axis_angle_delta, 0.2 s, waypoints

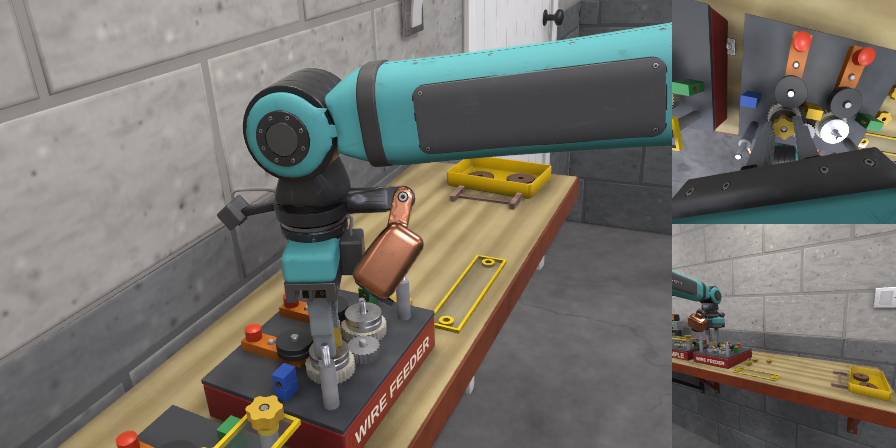R 449 44 977, 0 0 -100, 33 -94 0, 26. Camera 177 509 1350, 43 -80 -42, -90 -43 -9

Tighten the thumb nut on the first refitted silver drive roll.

position: 0.0 0.0 0.0; rotation: -0.92 -0.40 0.01 0.7; gripper: 4.0
